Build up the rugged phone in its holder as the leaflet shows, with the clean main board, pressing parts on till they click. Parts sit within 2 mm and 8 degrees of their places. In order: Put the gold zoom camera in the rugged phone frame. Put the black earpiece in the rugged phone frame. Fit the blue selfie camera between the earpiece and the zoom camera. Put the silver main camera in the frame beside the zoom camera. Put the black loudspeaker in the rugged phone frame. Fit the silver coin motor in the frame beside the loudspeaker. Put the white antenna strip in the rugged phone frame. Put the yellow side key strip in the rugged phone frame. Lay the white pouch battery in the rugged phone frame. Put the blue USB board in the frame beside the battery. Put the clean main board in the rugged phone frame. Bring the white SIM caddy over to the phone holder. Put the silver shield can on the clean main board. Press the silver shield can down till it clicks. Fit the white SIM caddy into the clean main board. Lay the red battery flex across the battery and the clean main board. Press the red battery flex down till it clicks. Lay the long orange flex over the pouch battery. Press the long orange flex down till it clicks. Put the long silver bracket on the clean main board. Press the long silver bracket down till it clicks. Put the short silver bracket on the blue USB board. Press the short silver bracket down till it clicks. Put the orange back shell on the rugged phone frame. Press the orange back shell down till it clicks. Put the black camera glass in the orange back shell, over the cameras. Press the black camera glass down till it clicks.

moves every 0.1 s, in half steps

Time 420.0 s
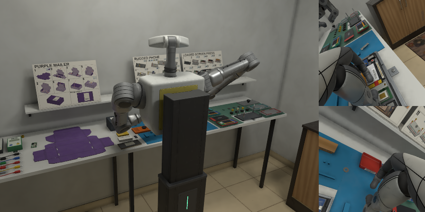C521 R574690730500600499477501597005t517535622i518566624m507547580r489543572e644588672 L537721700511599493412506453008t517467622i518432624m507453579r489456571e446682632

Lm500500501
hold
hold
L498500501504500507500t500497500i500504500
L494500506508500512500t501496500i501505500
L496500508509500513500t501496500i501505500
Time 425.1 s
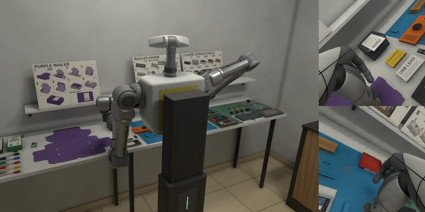C521 R574691730500600499477501597028t515520622i516582624m507547580r489543572e644588672 L421694649502600501515501401004t517464622i519434624m507453581r489457571e450709576

L391492445498466504500e478496503
L390490446498466504500e422492458
R504502492500492500500 L389490445498466504500e390484422
R512512489500480500500 L390490446498466501500e402478426
R523524487500468500500 L392490447500466500500e437482456
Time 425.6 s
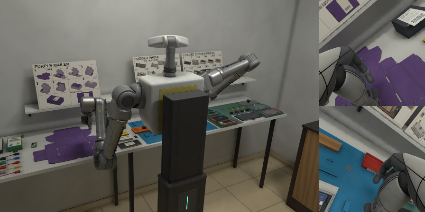C521 R575692729500600499468501595028t515520622i516582624m507547580r489543572e645588670 L392692636501600500544499410004t517464622i519434624m507453581r489457571e433706565

R529534486501460502500 L398490448501466502500
R531540484501460502500 L417492459499474503500
R526538485501464502500 L441494469499482503500
R520536487501466502500 L453496476499484503500
R517534486498470501500 L461498481501488502500
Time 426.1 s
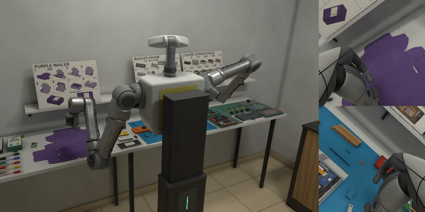C521 R582702726499600501439499579028t515520622i516582624m507547580r489543572e646590669 L374690627500600500561500421004t517464622i519434624m507453581r489457571e426704561

R514528488497480499500e507522500 L474498486500492500500
R511520491497490499500e508526497 L486498490
R507518493497492499500e511528498 L490498492498496501500
R502518496500492500500e511532495 L491498494e497498499
R504516495500492500500e514536488 L491500494501498502500e501500502
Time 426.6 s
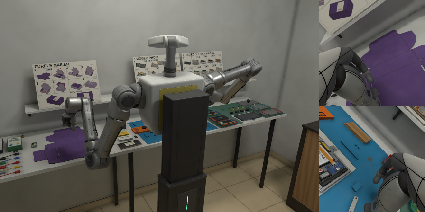C521 R584708725500600500431500573028t515520622i516582624m507547580r489543572e648596668 L371690625500600500564500423004t517464622i519434624m507453581r489457571e424703561

R506514494500494500500e514536486 L491500494501498502500e501500502
R507512496500494500500e514534486 L491498494500496500500
R505516497500494500500e512532489 L491498494
R507526496500494500500e511538491
R502528496e507538496
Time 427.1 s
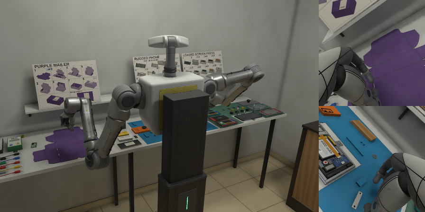C521 R585713724500600499427500568028t515520622i516582624m507547580r489543572e651605665 L369690625500600500565500424004t517464622i519434624m507453581r489457571e423703561

R502516496e503522498
Re502506499
Re500502500
R499498498e498500504
Re498500504
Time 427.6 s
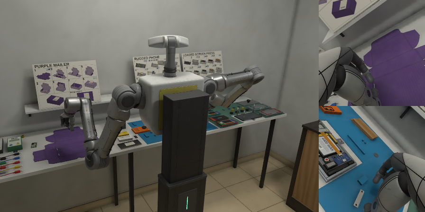C521 R585716724500600499427500568028t515520622i516582624m507547580r489543572e652608665 L369690625500600500566500424004t517464622i519434624m507453581r489457571e423703561

hold
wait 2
R499496496
R499496496500498500500
hold
hold
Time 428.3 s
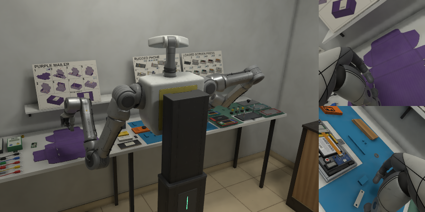C521 R585715723500600499426500567028t515520622i516582624m507547580r489543572e652608664 L369690625500600500565500424004t517464622i519434624m507453581r489457571e423703561

hold
R499496498501512502500t500503500i500497500
R499496496501524502500t501507500i501494500
R499494496499532503500t501510500i501491500e474456534
R502494496499536503500t502511500i501490500 L498500497
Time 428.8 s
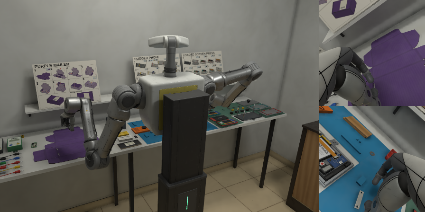C521 R585715724498600500437499577019t516526622i517576624m507547580r489543572e649602669 L369690625500600500566500424004t517464622i519434624m507453581r489457571e423703561

R507500493498540501500t500501500i500498500
R508500490498550501500t500504499i501495499m500500498r500500498
R508500490498566504500t500502500i500497500m499500500r499500500
R507500488498580504500t500501500i500499500r499500500
R506502487499584503500t500504499i500497499m500500499r500500499
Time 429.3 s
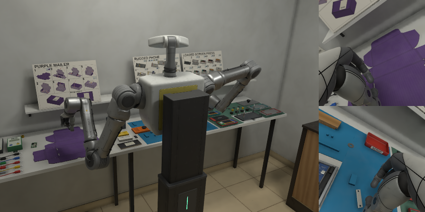C521 R586715723494600499476500597009t517532622i518569624m507547579r489543571e647601671 L369690624500600500565500424004t517464622i519434624m507453581r489457571e423703561

R506502487499586503500t500502500i500498500m500500501r501500500
R506500487502586503500t500503499i500497499m501500500
R503500486502580503500t500500501i500500501m500500501r500500501
R503502486501570502500t500501500i500499500
R501502490501558502500t500503500i501496499m500500498r500500498e481534529
